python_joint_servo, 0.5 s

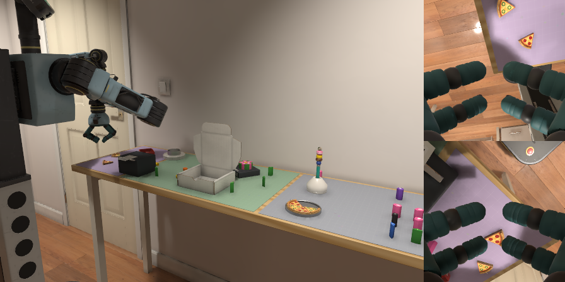R joints 58 23 -79 127 65 -105 -37, 287 -22 933, 0 0 -100, -70 71 0, 13, tips 19 -15 109, 19 15 109, -19 14 109, -19 -14 109. L joints 101 46 -88 105 -80 98 -44, 456 169 1081, -1 1 -100, -23 -97 -1, 13, tips 19 15 109, 19 -14 109, -19 -14 109, -19 14 109. Torso joints 731. Base. Camera -554 -1151 1245, 81 54 -22, 55 -83 -1
right.servo_j([1.017, 0.407, -1.374, 2.218, 1.131, -1.834, -0.651])
right.gripper.move(0.013)
right.move_thumb(0.019, -0.015, 0.109)
right.move_index(0.019, 0.015, 0.109)
right.move_middle(-0.019, 0.014, 0.109)
right.move_ring(-0.019, -0.014, 0.109)
left.servo_j([1.755, 0.800, -1.536, 1.827, -1.405, 1.707, -0.763])
left.gripper.move(0.013)
left.move_thumb(0.019, 0.015, 0.109)
left.move_index(0.019, -0.014, 0.109)
left.move_middle(-0.019, -0.014, 0.109)
left.move_ring(-0.019, 0.014, 0.109)
torso.move(0.731)
base.move(0.000, 0.000, 0.000)

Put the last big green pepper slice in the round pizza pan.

right.servo_j([1.017, 0.407, -1.374, 2.217, 1.131, -1.834, -0.651])
right.move_ring(-0.019, -0.015, 0.109)
left.servo_j([1.623, 0.786, -1.612, 1.823, -1.537, 1.565, -0.748])
left.move_index(0.019, -0.015, 0.109)
left.move_middle(-0.019, -0.015, 0.109)
left.move_ring(-0.019, 0.015, 0.109)
